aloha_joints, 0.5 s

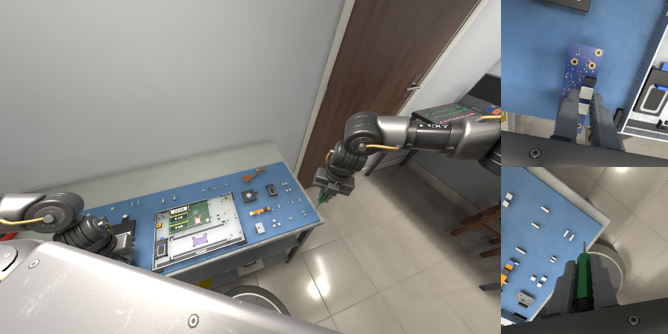R joints 98 21 -110 103 -71 4 0, 506 -159 167, 0 0 -100, -15 -99 0, 16. L joints 63 93 -110 139 -54 -32 -23, 174 460 64, 0 0 -100, 53 -85 0, 13. Torso joints 798. Base. Head 14 48. Camera 127 19 692, 65 16 -74, 24 -97 0
[1.096, 1.631, -1.921, 2.430, -0.935, -0.565, -0.408, 0.12, 1.714, 0.373, -1.924, 1.796, -1.247, 0.066, -0.008, 0.14, 0.798, 0.000, 0.000, 0.000, 0.243, 0.836]

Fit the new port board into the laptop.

[1.317, 1.273, -1.924, 2.510, -1.249, -0.519, 0.155, 0.09, 1.721, 0.376, -1.920, 1.806, -1.251, 0.070, -0.001, 0.00, 0.794, 0.000, 0.000, 0.000, 0.241, 0.836]
